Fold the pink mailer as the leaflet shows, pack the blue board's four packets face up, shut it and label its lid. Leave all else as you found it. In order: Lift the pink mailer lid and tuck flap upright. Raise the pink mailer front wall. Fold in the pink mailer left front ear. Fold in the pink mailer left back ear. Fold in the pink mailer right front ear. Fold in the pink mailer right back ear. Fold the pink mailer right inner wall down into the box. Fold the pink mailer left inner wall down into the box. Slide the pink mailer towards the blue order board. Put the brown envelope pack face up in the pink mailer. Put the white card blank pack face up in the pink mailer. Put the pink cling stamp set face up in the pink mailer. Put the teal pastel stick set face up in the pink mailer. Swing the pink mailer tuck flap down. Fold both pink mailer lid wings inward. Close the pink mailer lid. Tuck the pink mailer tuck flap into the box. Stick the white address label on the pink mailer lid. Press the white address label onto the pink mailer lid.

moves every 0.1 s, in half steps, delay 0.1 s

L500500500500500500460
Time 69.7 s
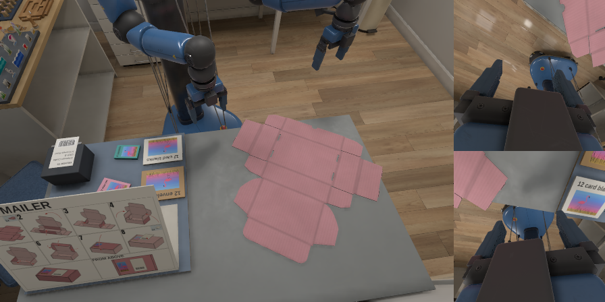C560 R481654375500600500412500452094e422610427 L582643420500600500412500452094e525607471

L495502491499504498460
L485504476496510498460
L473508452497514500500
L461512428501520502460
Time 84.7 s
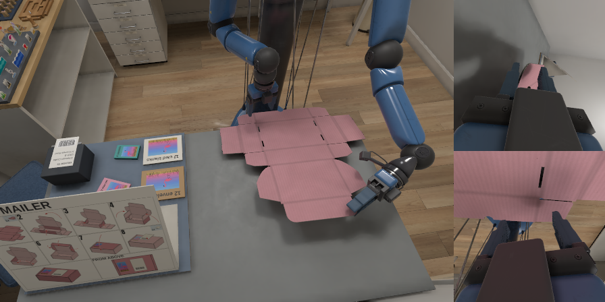C560 R526682400501600500410501457080e490638471 L581668299423534446461408497036e617626407

R442488426498426501500
R436490420500426503500
R434494420497424503500
R436500423495422504500
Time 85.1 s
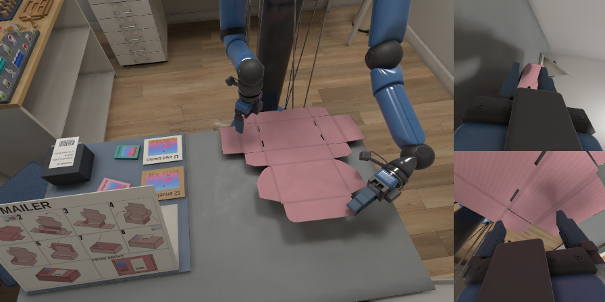C560 R512679384500600500448500415094e501641462 L581668299423534446461408497036e617626407

R443502431497422503500
R451506442501422502500
R466518458503438500500
R483538480501468502500
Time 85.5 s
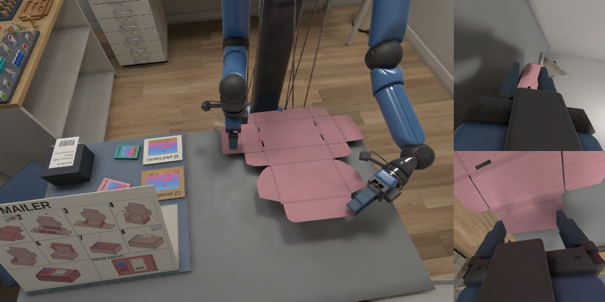C560 R500680370500600500504500400094e504643448 L581668299423534446461408497036e617626407

R496548495 L499496506488500502500
R501542502 L499486514467502504500
R503532503 L500484516463502502500
R501524502 L502490509478500502500
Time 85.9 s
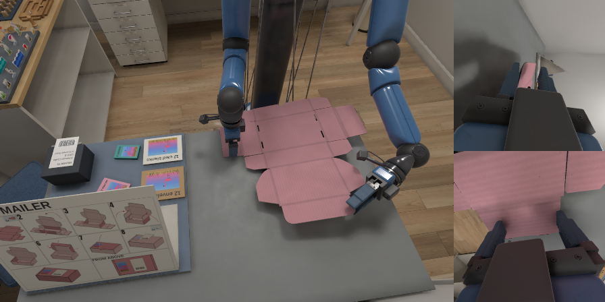C560 R499690368500600500512500401094e504643447 L581667301422524442463408511036e617628409

R500516500
L499502498500500500500
hold
hold
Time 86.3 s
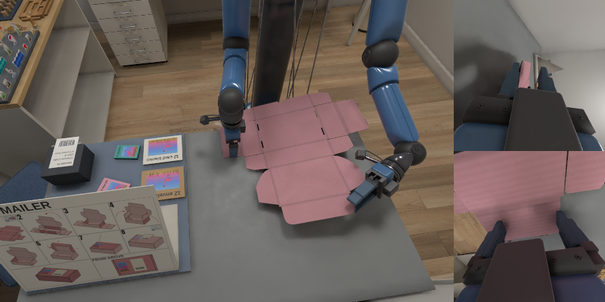C560 R499690368500600500512500401094e504642447 L582666302422520441463408517036e617629411

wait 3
L496502495
hold
hold
L497500497
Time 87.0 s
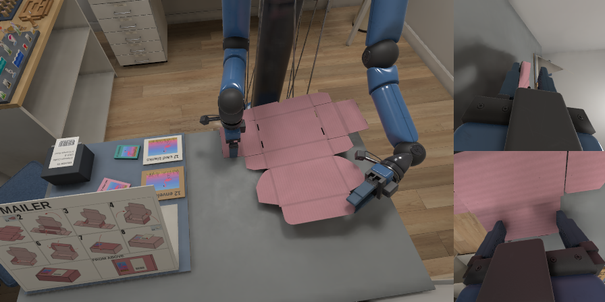C560 R499690368500600500512500401094e504643447 L581666301422521441463408516036e617629411

hold
L497498500497502500500
L495474512486504502500
L487448529470508504500
L487426547454514510500
L490414563442522512500
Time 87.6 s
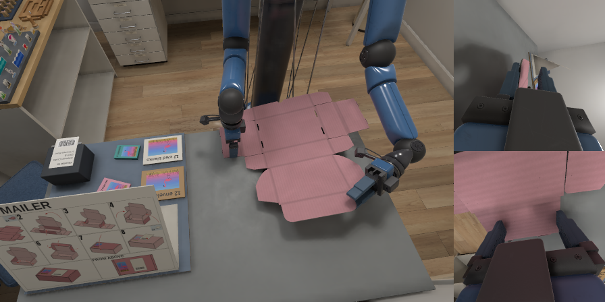C560 R499690368500600500512500401094e504643447 L580660304420512441465411529036e617631415

L491410583435524510500
L491410599431524508500
L488422611432524502500
L486434618432522497500
